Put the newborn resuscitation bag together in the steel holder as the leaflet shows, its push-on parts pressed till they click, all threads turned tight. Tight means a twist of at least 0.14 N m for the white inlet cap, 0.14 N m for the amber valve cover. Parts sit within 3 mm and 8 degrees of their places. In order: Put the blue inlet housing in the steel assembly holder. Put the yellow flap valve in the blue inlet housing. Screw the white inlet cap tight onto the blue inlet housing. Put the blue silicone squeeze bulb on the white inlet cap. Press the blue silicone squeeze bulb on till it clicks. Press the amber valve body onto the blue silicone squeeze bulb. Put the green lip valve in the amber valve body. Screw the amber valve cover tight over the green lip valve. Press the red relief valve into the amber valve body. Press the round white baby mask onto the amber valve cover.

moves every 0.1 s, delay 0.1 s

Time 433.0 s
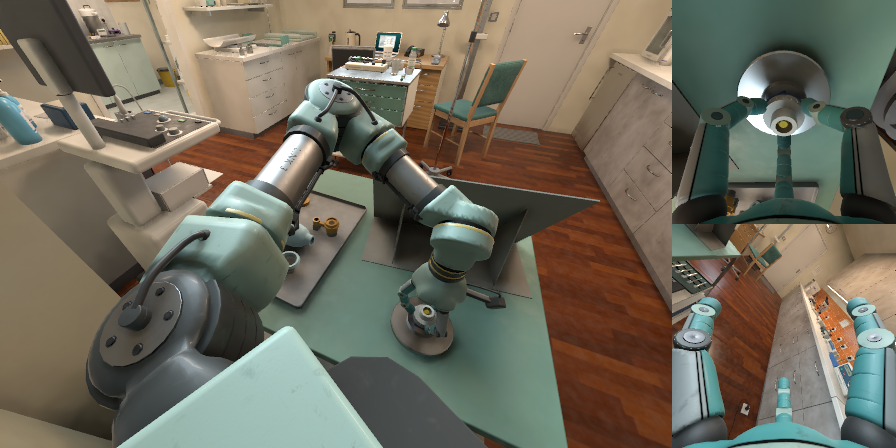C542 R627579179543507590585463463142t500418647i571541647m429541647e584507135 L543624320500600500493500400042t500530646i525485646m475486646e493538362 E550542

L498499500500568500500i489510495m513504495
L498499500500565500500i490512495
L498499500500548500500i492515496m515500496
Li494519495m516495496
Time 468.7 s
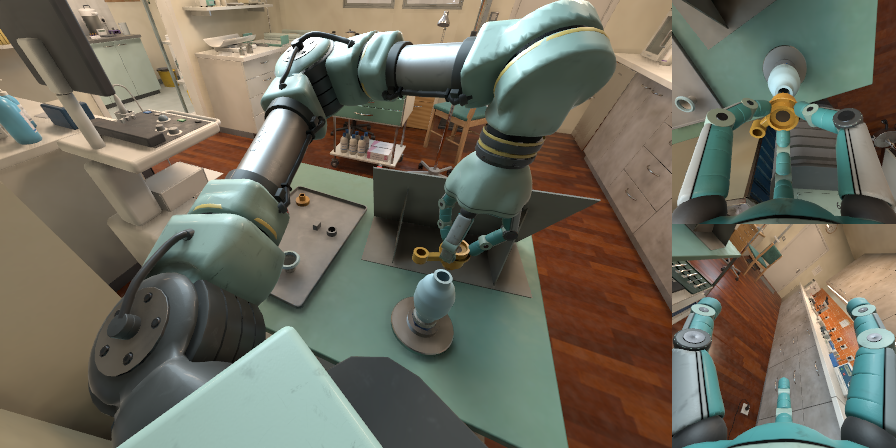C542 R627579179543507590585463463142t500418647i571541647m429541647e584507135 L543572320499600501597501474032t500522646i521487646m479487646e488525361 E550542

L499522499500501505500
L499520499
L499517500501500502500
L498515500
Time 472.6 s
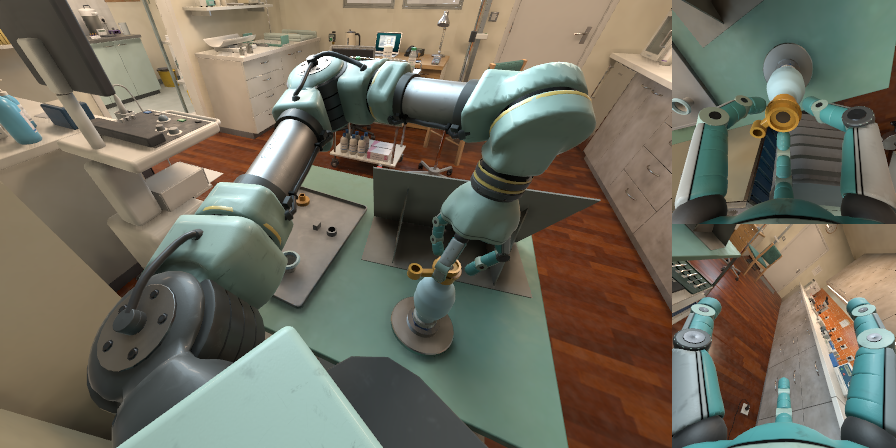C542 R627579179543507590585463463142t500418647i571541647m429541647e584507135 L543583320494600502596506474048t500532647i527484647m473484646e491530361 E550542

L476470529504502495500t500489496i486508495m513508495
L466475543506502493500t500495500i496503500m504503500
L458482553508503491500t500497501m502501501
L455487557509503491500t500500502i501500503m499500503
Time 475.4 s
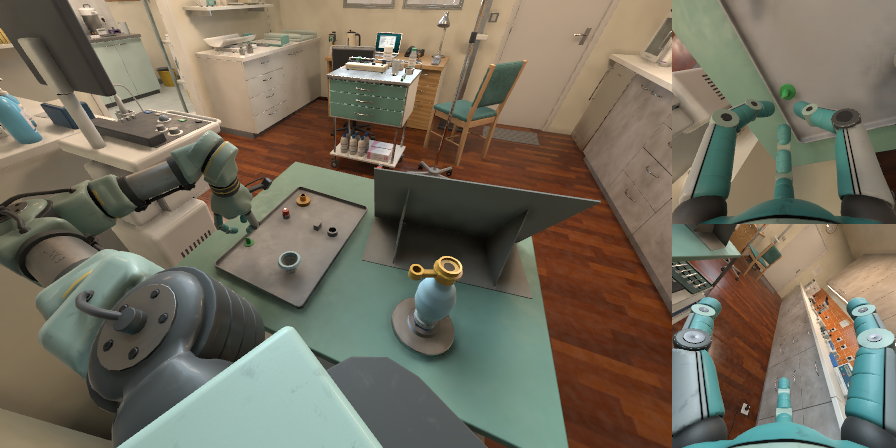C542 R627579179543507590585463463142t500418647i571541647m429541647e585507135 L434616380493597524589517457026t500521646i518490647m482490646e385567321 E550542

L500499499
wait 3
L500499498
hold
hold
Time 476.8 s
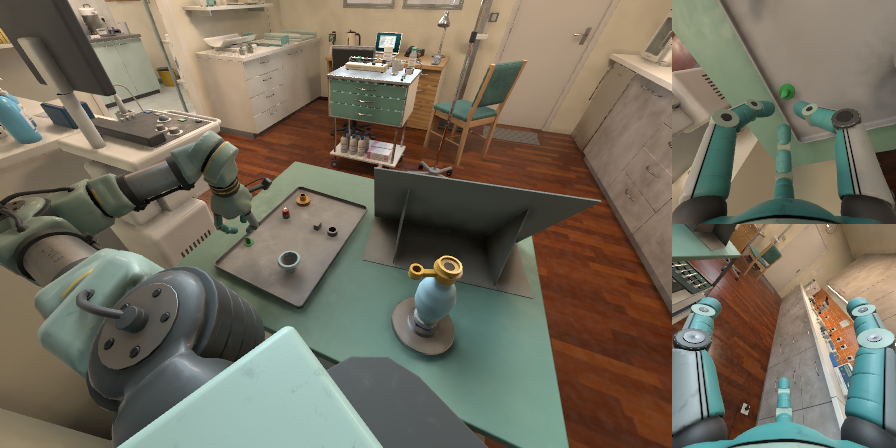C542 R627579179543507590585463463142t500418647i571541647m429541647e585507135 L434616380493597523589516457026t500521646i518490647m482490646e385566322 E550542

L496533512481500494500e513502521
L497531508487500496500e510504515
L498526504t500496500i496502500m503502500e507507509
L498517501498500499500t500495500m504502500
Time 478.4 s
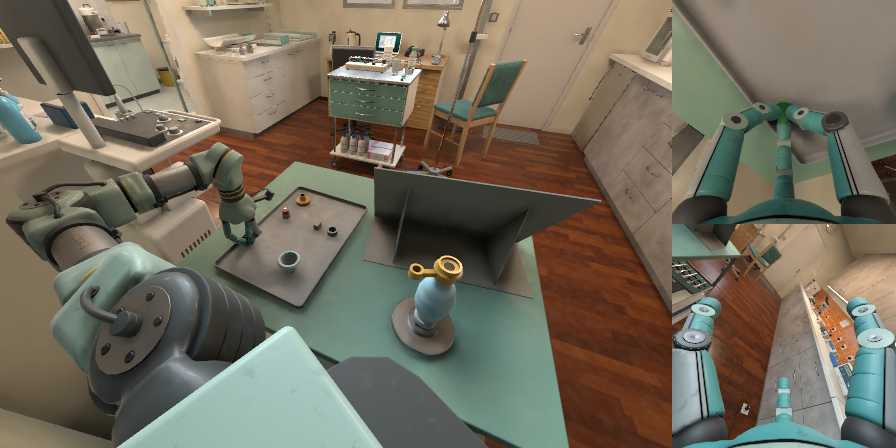C542 R627579179543507590585463463142t500418647i571541647m429541647e585507135 L434631384500600500590500455008t500511646i511494646m490494646e390568329 E550542

L500484499
L502469498
L512456495501500499500
L525453491e504490508
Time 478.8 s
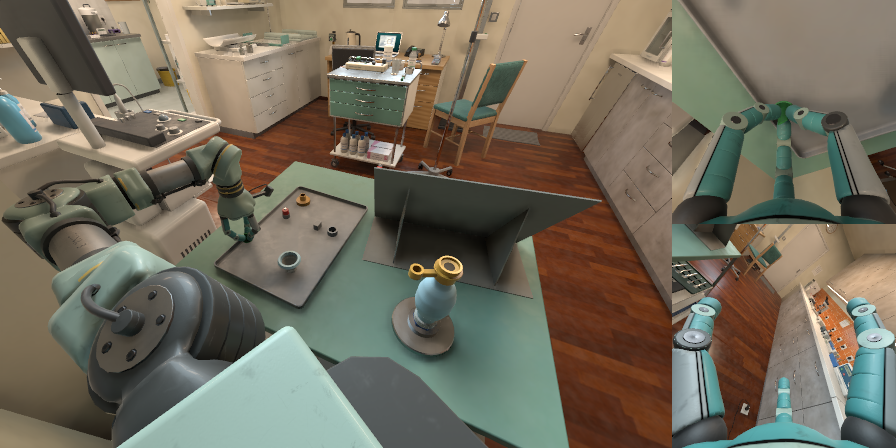C542 R627579179543507590585463463142t500418647i571541647m429541647e585507135 L434626383500600500590500456008t500511646i511494646m490494646e390567329 E550542

L541456486502500498500e509493514
L552460483503500498500e514494520
L558464480504500498500e518494524
L560466479504500498500
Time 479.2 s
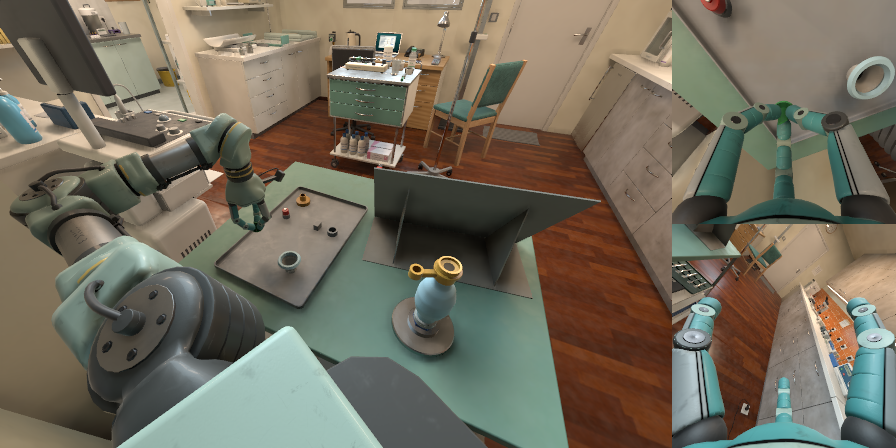C542 R627579179543507590585463463142t500418647i571541647m429541647e585507135 L447613379502600503590500455008t500511646i511494646m490494646e392564332 E550542

L560466479503500497500
L560466479503500497500
L560467479503500497500
L560466479503500497500
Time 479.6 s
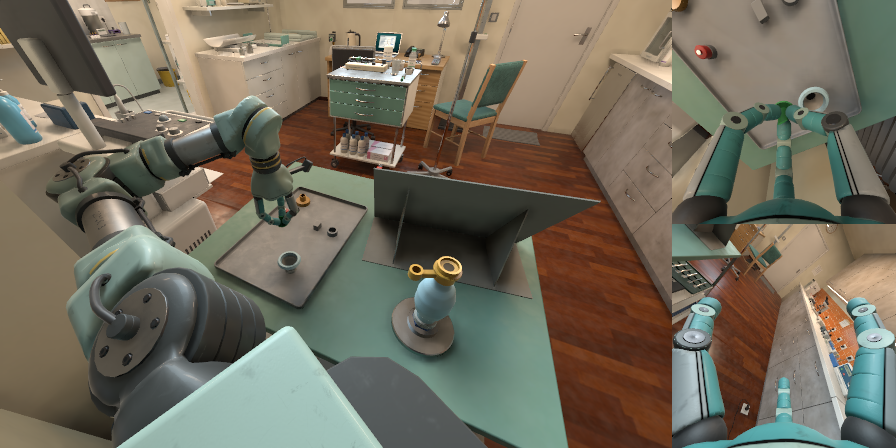C542 R627579179543507590585463463142t500418647i571541647m429541647e585507135 L466602373504600507590499456008t500511646i511494646m490494646e399561341 E550542

L560467479503500497500
L560467479503500497500
L560467478503500498500
L560468476502500498500
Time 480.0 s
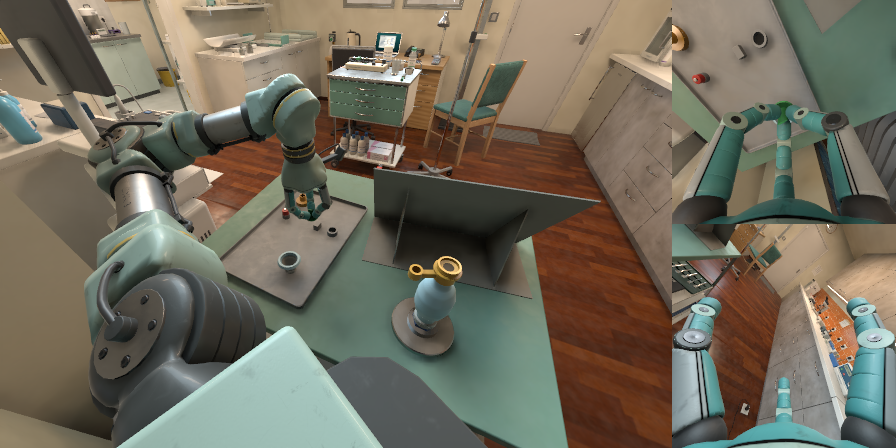C542 R627579179543507590585463463142t500418647i571541647m429541647e585507135 L485592366507599511590499456008t500511646i511494646m490494646e412553352 E550542

L560470472
L559472469
L558474466e565466519
L556476463499500500500e567468515
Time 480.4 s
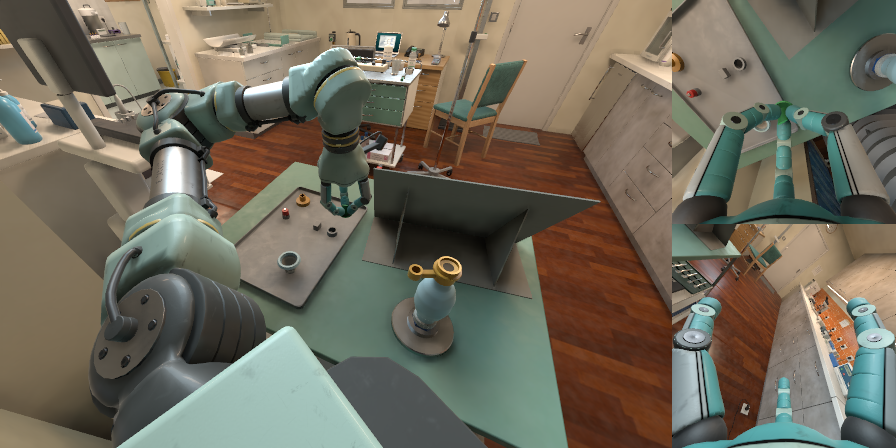C542 R627579179543507590585463463142t500418647i571541647m429541647e585507135 L504583358508599512590498456008t500511646i511494646m490494646e430543361 E550542

L555478460498500501500
L553480456497500501500
L552483453496500502500
L550486451495500503500
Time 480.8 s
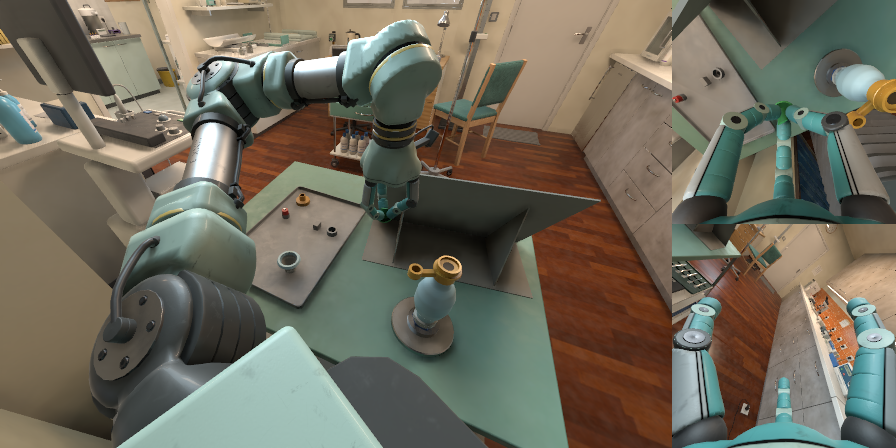C542 R627579179543507590585463463142t500418647i571541647m429541647e585507135 L522576345507599511590499456008t500511646i511494646m490494646e452532365 E550542

L548489449494500504500
L544490448493501504500
L538493452493501503500
L529494460494500503500
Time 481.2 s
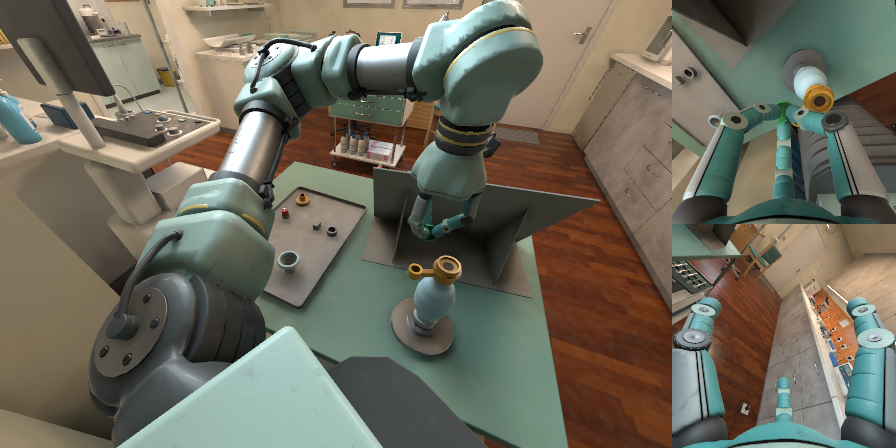C542 R627579179543507590585463463142t500418647i571541647m429541647e584507135 L537572328502600505590500456008t500511646i511494646m490494646e475527364 E550542

L518496474
hold
hold
hold
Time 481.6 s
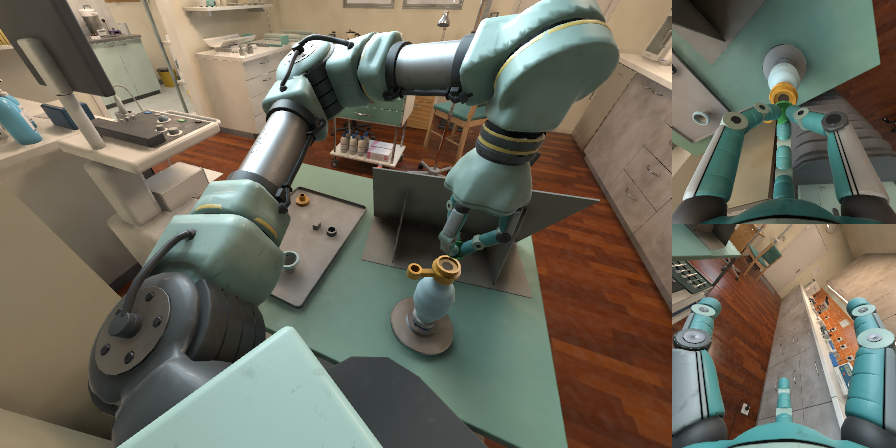C542 R627579179543507590585463463142t500418647i571541647m429541647e584507135 L543571320499600501590501456008t500511646i511494646m490494646e488526361 E550542

hold
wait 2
Li487507492m513506492
L498499501
hold
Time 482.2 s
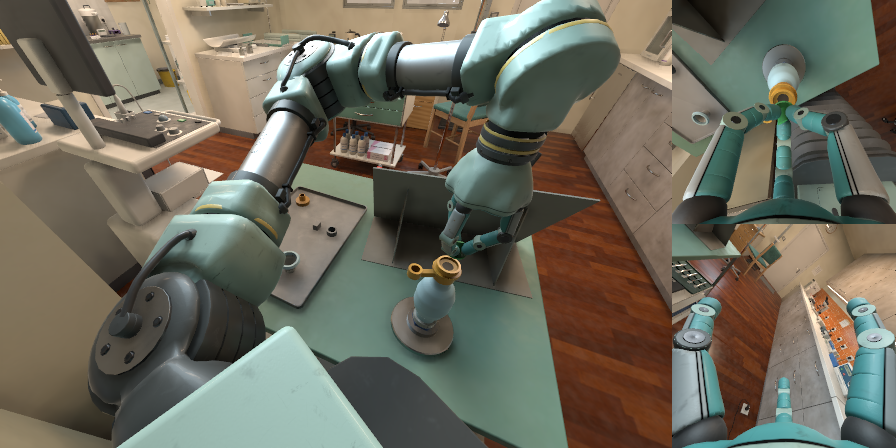C542 R627579179543507590585463463142t500418647i571541647m429541647e584507135 L543571320500600500590500456008t500511646i511494646m490494646e488526361 E550542

hold
L498499501
hold
hold
hold
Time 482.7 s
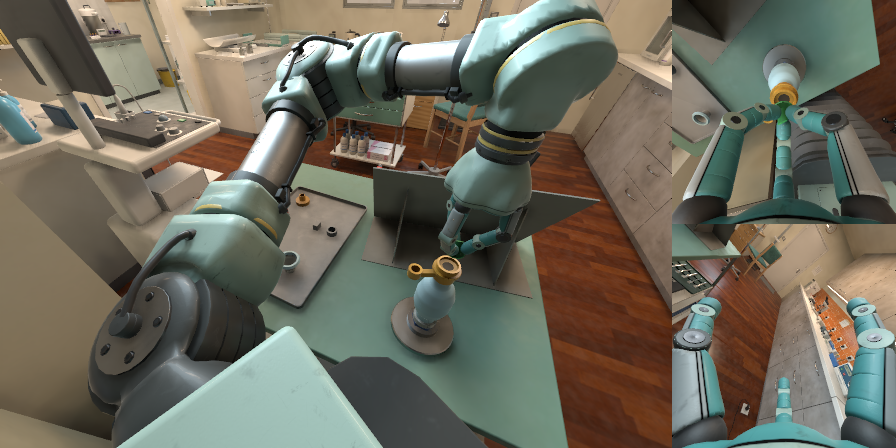C542 R627579179543507590585463463142t500418647i571541647m429541647e584507135 L543571320500600500590500456008t500511646i511494646m490494646e488526361 E550542

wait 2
L498506500
L498513499500500499500
L498518499
L498518499
L498515500
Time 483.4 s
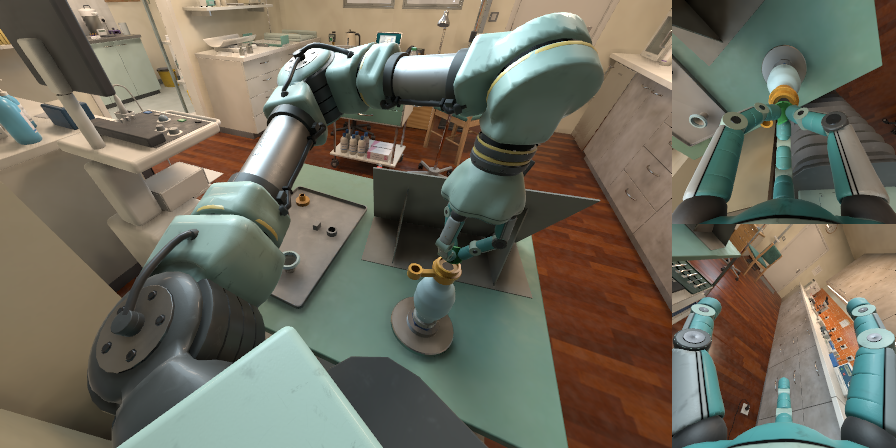C542 R627579179543507590585463463142t500418647i571541647m429541647e584507135 L543575320500600500590500456008t500511646i511494646m490494646e488528362 E550542

L498512500
L498508500
hold
hold
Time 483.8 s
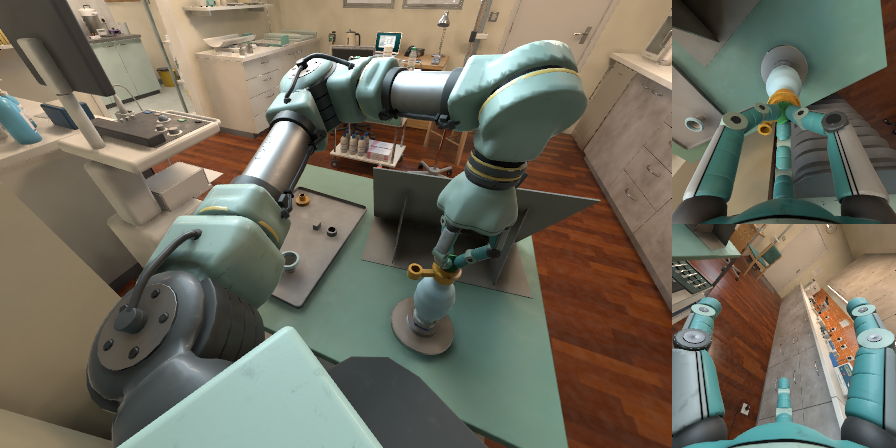C542 R627579179543507590585463463142t500418647i571541647m429541647e584507135 L543579320500600500590500456008t500511646i511494646m490494646e488531362 E550542

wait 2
Lt500496498i493504497m507503497
Lt500499500i499500500m501500500
Lt500502500i501499500m499499500
Lt500503500i502499500m498499500
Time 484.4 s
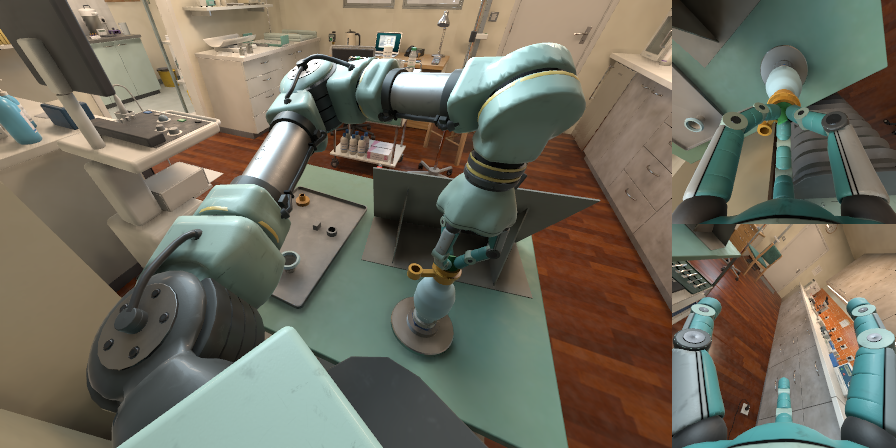C542 R627579179543507590585463463142t500418647i571541647m429541647e584507135 L543579320500600500590500456009t500512646i511493647m489493646e488531363 E550542

hold
hold
hold
Lt500501500i501499500m499500500
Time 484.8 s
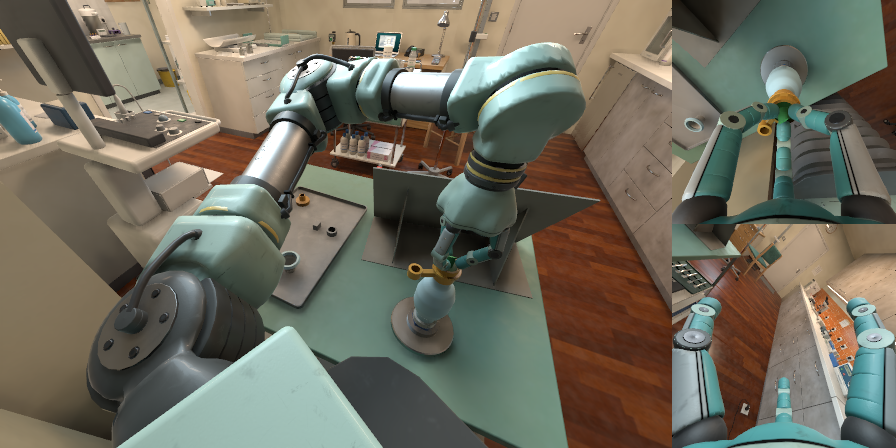C542 R627579179543507590585463463142t500418647i571541647m429541647e584507135 L543579320500600500590500456014t500515646i513492647m487492646e488531363 E550542

L499497500t500506500i505497500m495497500
L499495500
L499494500
hold
hold
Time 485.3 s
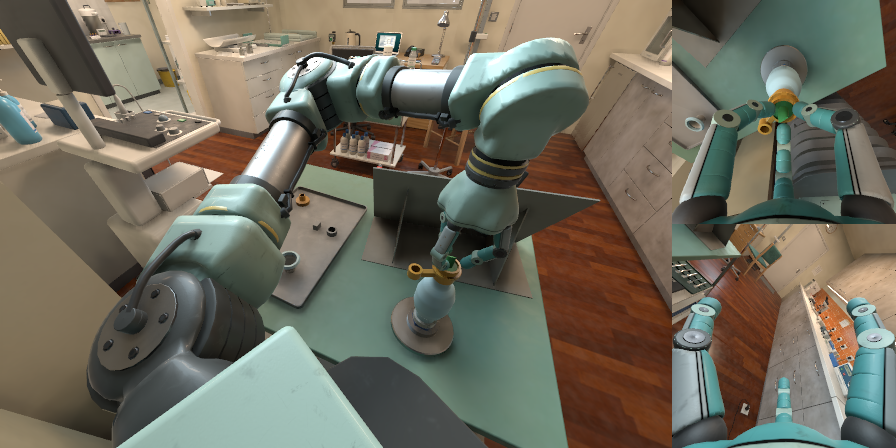C542 R627579179543507590585463463142t500418647i571541647m429541647e584507135 L543578320500600500590500456024t500520646i517490647m483490646e488531362 E550542

Lm499500500
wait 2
L496484503501498499500t500505500i505498500m495497500
L493470507502494499500
L484458519504483496500i504498500m496498500
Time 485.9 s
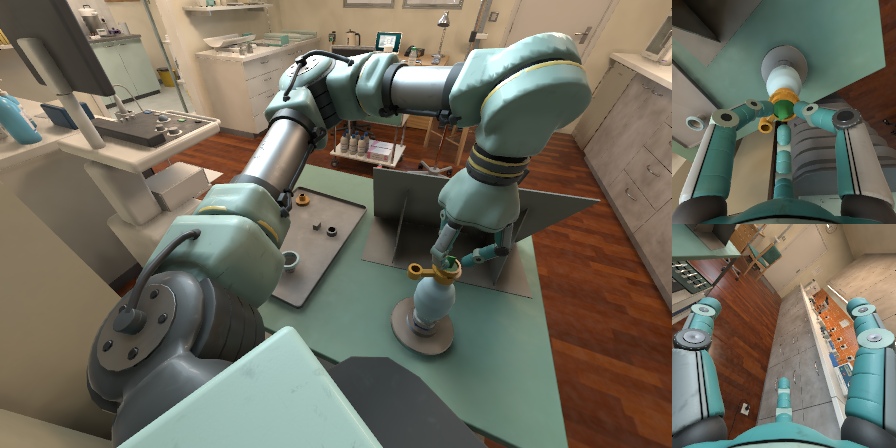C542 R627579179543507590585463463142t500418647i571541647m429541647e584507135 L543576320501600501590500457029t500523646i520489647m480489646e488530362 E550542

L475455531506472494500
L468456542507462491500
L464459547508458489500
L462462549507456488500
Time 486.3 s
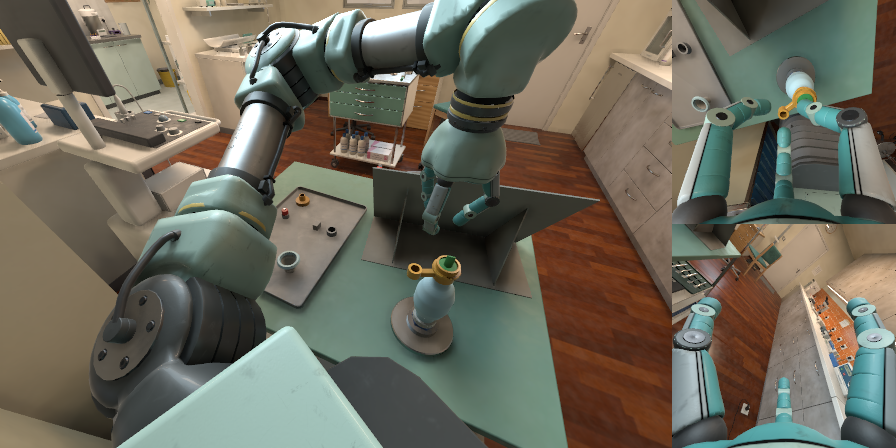C542 R627579179543507590585463463142t500418647i571541647m429541647e584507135 L536563330506599508599495485035t500525646i522487647m477487646e477523362 E550542

L462466551507455487500
L461472553505453486500
L459481555504451486500
L458493556501450486500
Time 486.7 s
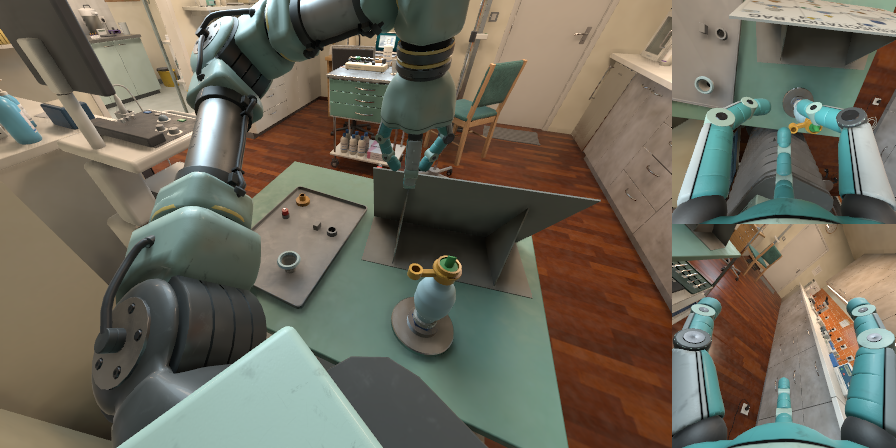C542 R627579179543507590585463463142t500418647i571541647m429541647e584507135 L525552347514597519592480533035t500525646i522487647m477487646e459520362 E550542

L458505556500451486500
L460518555498453487500
L461528553497455489500
L464537550496457490500
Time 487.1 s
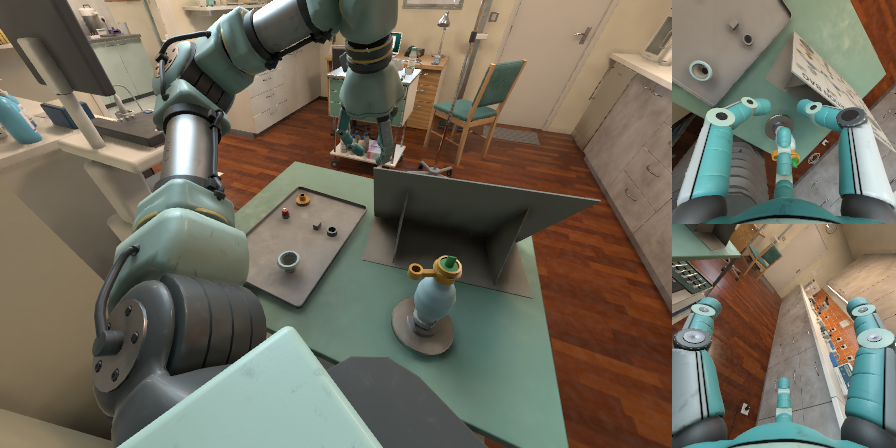C542 R627579179543507590585463463142t500418647i571541647m429541647e585507135 L513554365516595527558469575035t500525646i522487647m477487646e443527362 E550542

L465541548496459491500
L466544546497460492500
L467544545497460492500
L467544545497460492500
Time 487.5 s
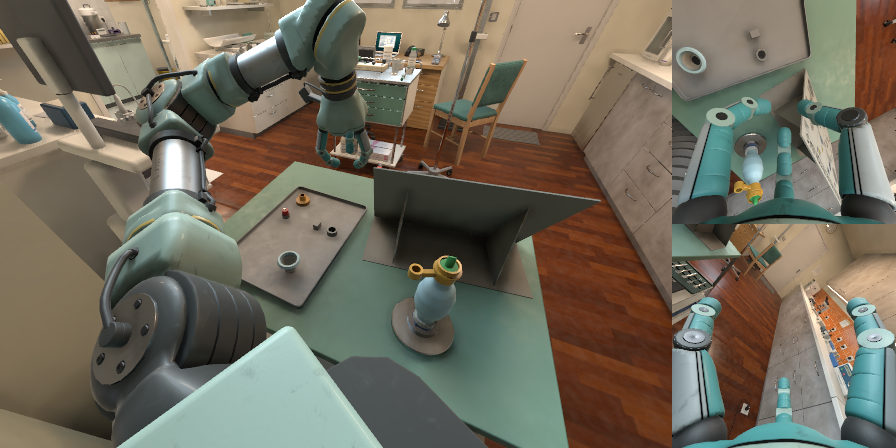C542 R627579179543507590585463463142t500418647i571541647m429541647e585507135 L502567381513595529515470594035t500525646i522487647m477487646e431539361 E550542

L467544545497461491500
L467544546498461491500
L467544545498461491500
L467544545498460491500
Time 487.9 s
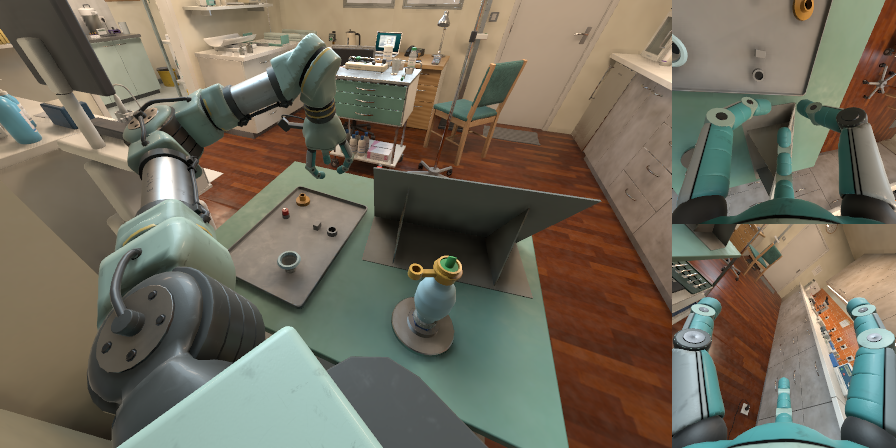C542 R627579179543507590585463463142t500418647i571541647m429541647e585507135 L492582396509595530471474592035t500525646i522487647m477487646e424547359 E550542

L467544545499460490500
L467544545499460490500
L467544545500461490500
L467544545500461491500
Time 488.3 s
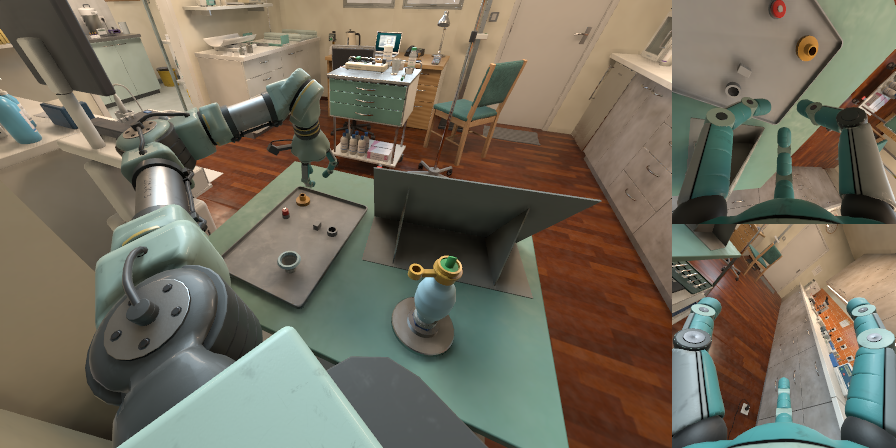C542 R627579179543507590585463463142t500418647i571541647m429541647e585507135 L482596410505595531432481571035t500525646i522487647m477487646e420552357 E550542

L468543544500462491500
L471538539501466492500
L477530532501472493500
L485519520501482495500
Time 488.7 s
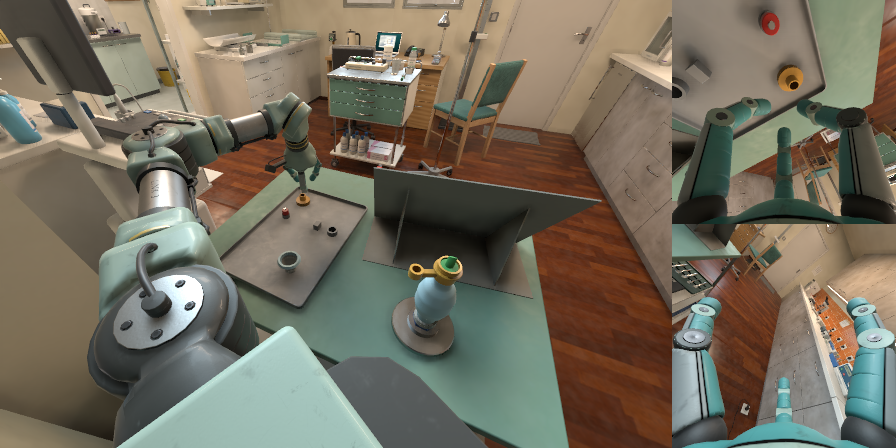C542 R627579179543507590585463463142t500418647i571541647m429541647e585507135 L472610424502595531408489538035t500525646i522487647m477487646e420554357 E550542

hold
hold
hold
L499498499
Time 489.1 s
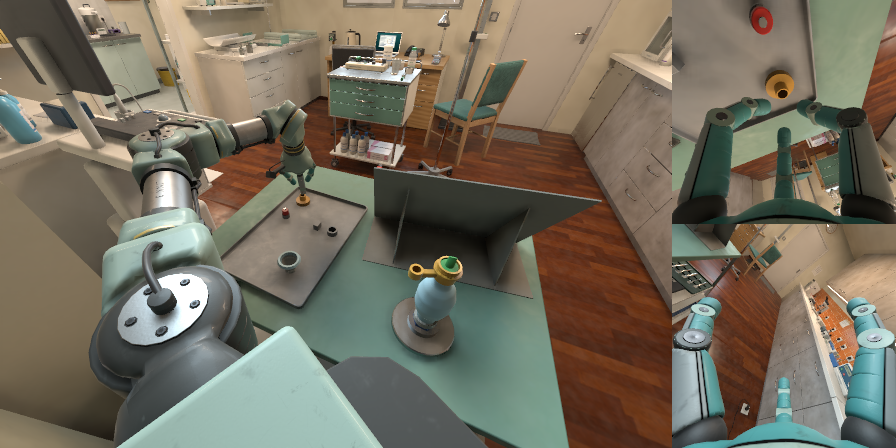C542 R627579179543507590585463463142t500418647i571541647m429541647e585507135 L470614428501595532404492527035t500525646i522487647m477487646e421555358 E550542

hold
hold
hold
L500498498
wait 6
L499506503493499500500
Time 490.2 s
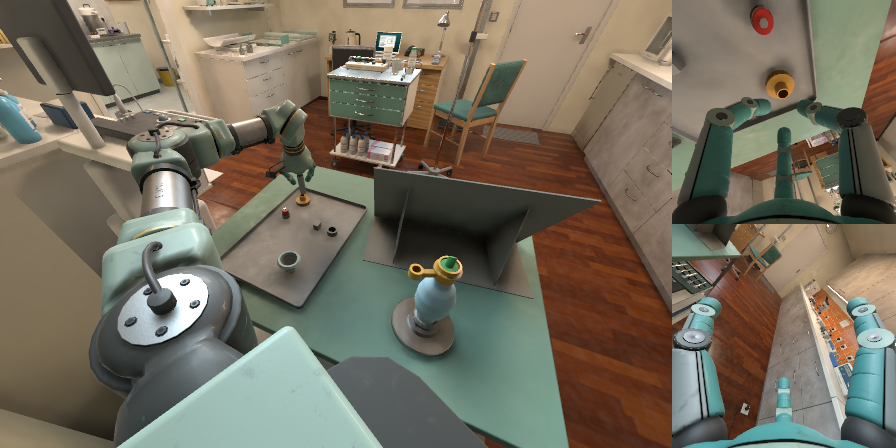C542 R627579179543507590585463463142t500418647i571541647m429541647e585507135 L470614428501595532404492527035t500525646i522487647m477487646e421555358 E550542

L498514507485499501500
L498521510479500501500
L499523511477500501500
L500523509480500500500
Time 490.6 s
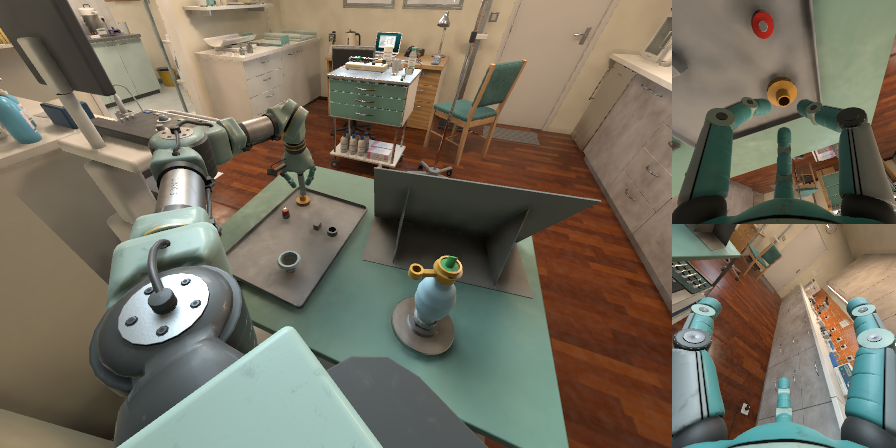C542 R627579179543507590585463463142t500418647i571541647m429541647e585507135 L469618430500599517404495528035t500525646i522487647m477487646e428556361 E550542

L500522506485500500500
L499520503491500500500
L498518501
L499513499
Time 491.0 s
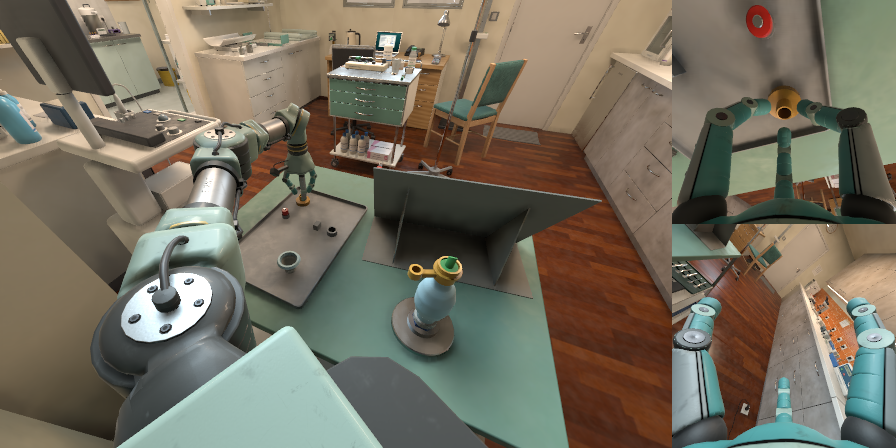C542 R627579179543507590585463463142t500418647i571541647m429541647e585507134 L469626432500600500404500528035t500525646i522487647m477487646e443559366 E550542

hold
hold
Lt500497500i496502500m503502500
Lt500496500i495502500m504502500
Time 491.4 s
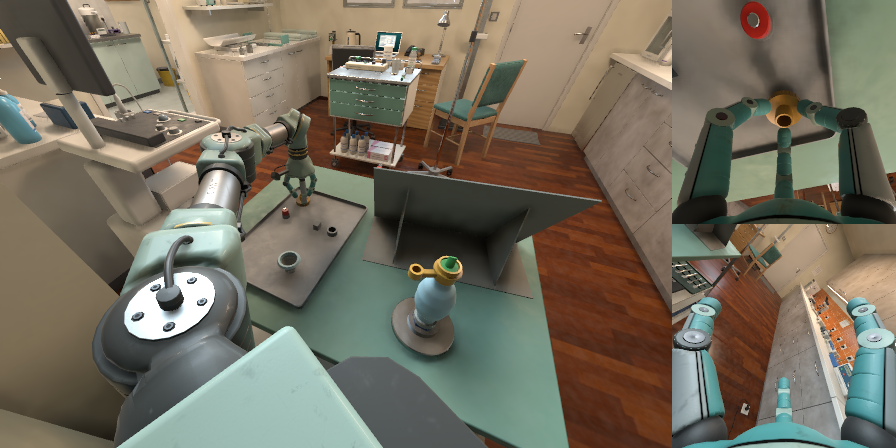C542 R627579179543507590585463463142t500418647i571541647m429541647e585507135 L469629432500600500404500528035t500525646i522487647m477487646e445561366 E550542

L499498499i495502500m504502500
Lt500496501i495503500m504502500
Lt500496501i495503500m504502500
Lt500496500i495503500m504502500
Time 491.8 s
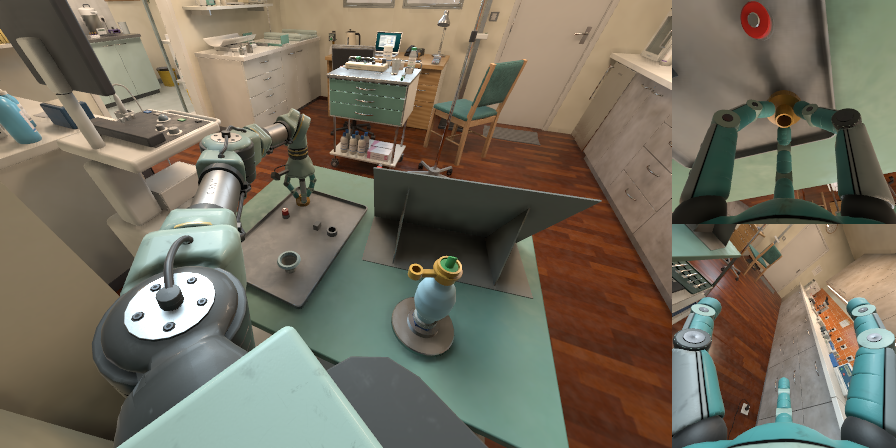C542 R627579179543507590585463463142t500418647i571541647m429541647e585507135 L469629432500600500404500528025t500521647i517490647m482490646e445561366 E550542

Lt500494500i495503500m504502500
Lt500496500i499501500m504502500
Lt500497498i495503497m504502498
Lt500491495i487508492m512507493
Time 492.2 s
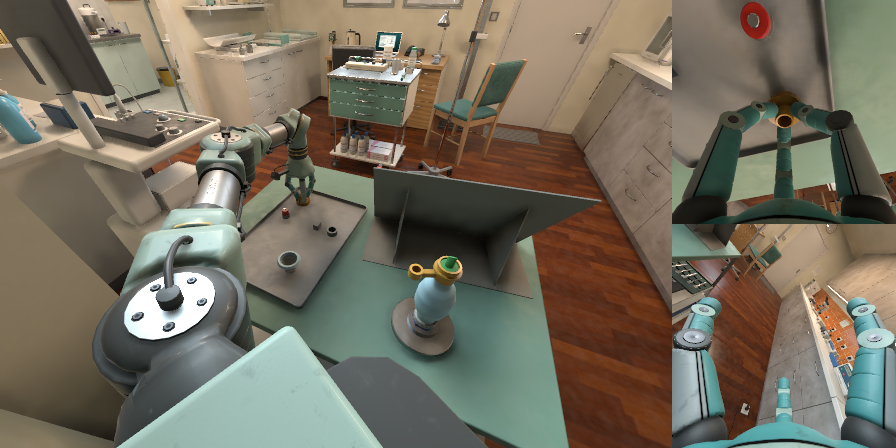C542 R627579179543507590585463463142t500418647i571541647m429541647e585507135 L469629432500600500404500528019t500517648i514491648m484491647e445560366 E550542

Lt500486492i481511488m518511489
Lt500489494i485509491m514508492
Lt500489495i486508492
hold
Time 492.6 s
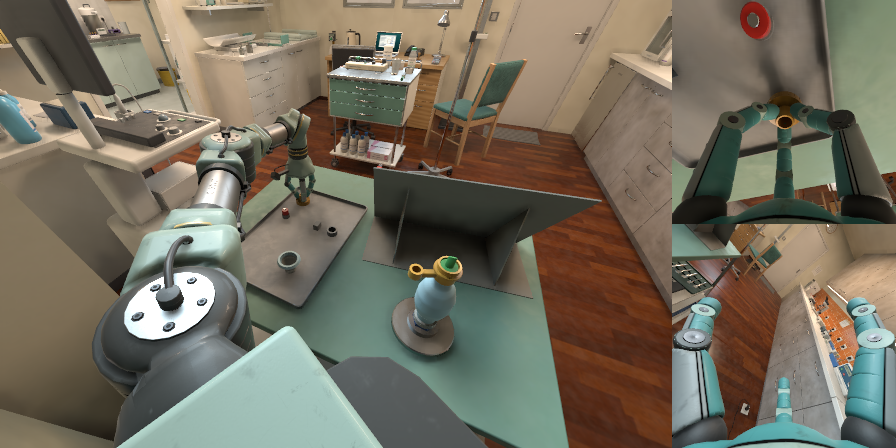C542 R627579179543507590585463463142t500418647i571541647m429541647e585507135 L469629432500600500404500528016t500517646i512492646m485492646e445560366 E550542

hold
L500484499
L501469497e495483499
L505455487501500499500
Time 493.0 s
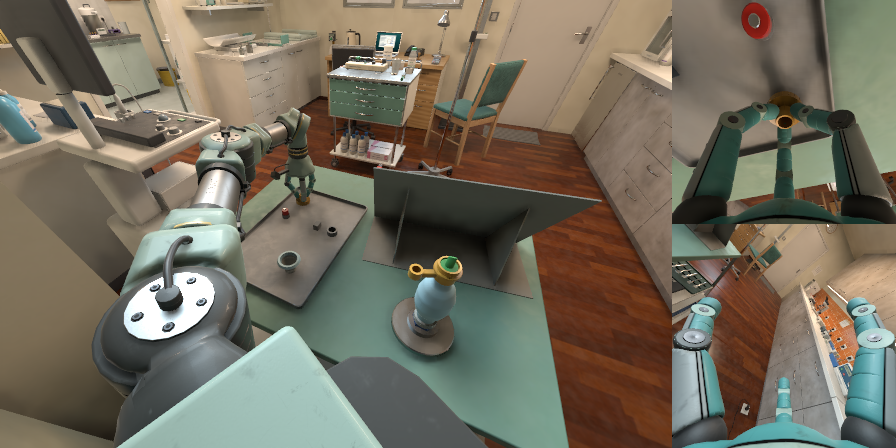C542 R627579179543507590585463463142t500418647i571541647m429541647e585507134 L469627432500600500404500528016t500517646i512492646m485492646e445560366 E550542

L510451475502500498500
L517455461502500498500
L521460453503500497500i486509492m515507492
L524465447503500497500t500487493i484511490m517508490
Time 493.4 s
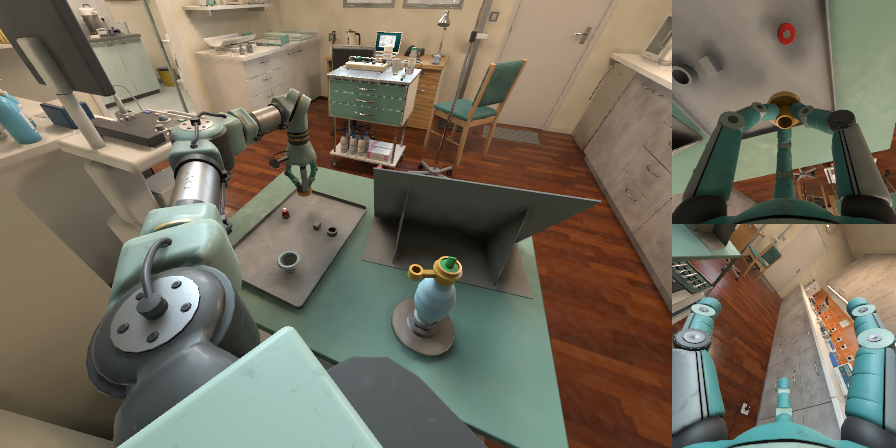C542 R627579179543507590585463463142t500418647i571541647m429541647e585507135 L473613424501600502404501528016t500517646i512492646m485492646e436554364 E550542

L525466444503500497500t500485493i483512489m519510489
L526466442503500497500t500485492i481512488m520510488
L527465441503500497500
L527465441503500496500
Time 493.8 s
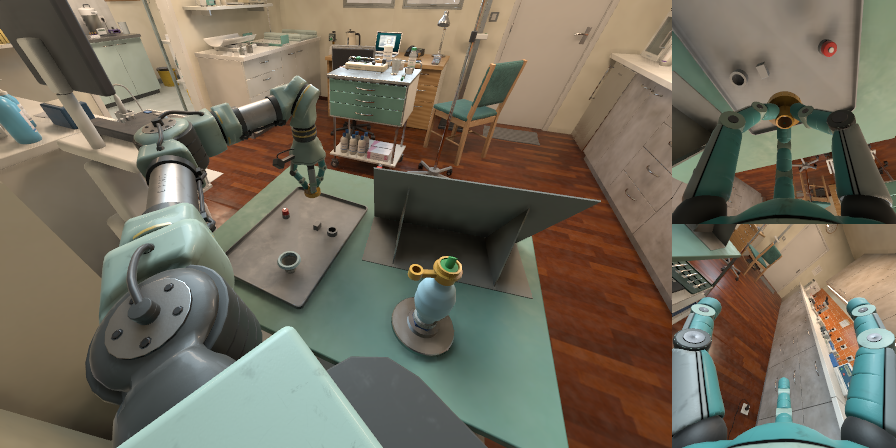C542 R627579179543507590585463463142t500418647i571541647m429541647e585507135 L481602407505600506404503528016t500516646i513493646m486492646e425552360 E550542

L527465441502500496500
L527466441502500496500
L528466441502500497500
L528466441503500497500
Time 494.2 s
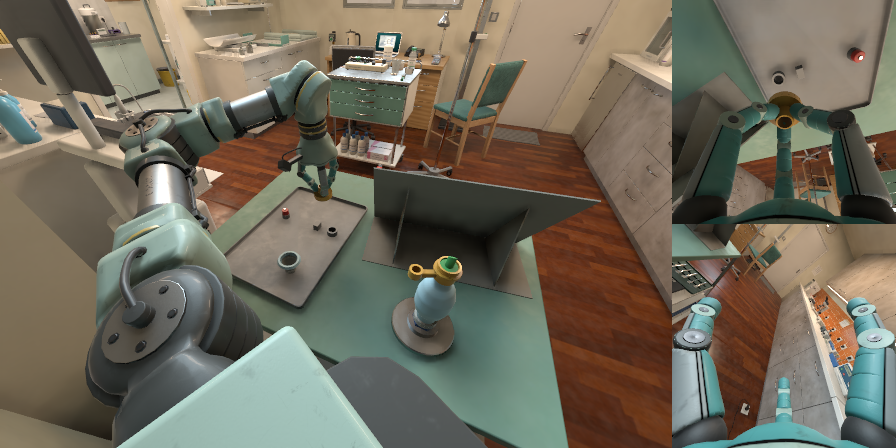C542 R627579179543507590585463463142t500418647i571541647m429541647e585507135 L489592388509599510404505528016t500516646i513492646m486492646e421551358 E550542

L528465442503501497500
L527465442503501496500e518483507
L527465442502501496500
L527466441502500497500
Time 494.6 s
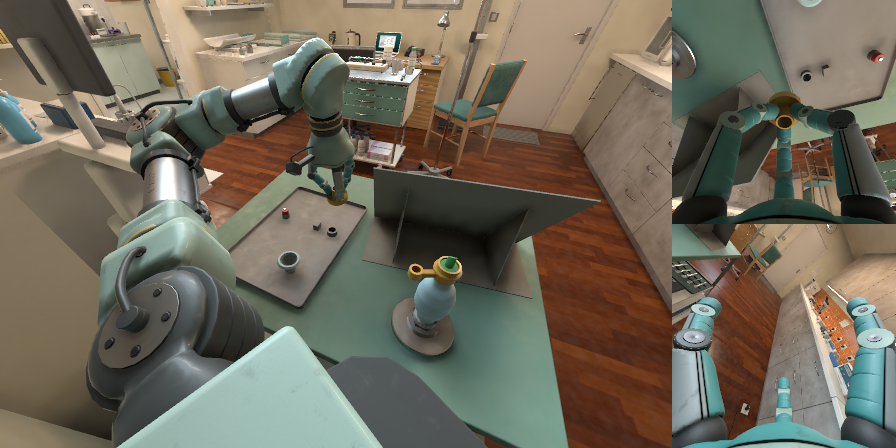C542 R627579179543507590585463463142t500418647i571541647m429541647e585507135 L498581370512598514405508529016t500516646i512492646m486492646e424548359 E550542

L527466441502500497500
L529467442502500497500
L531469443
L536474444500500500500
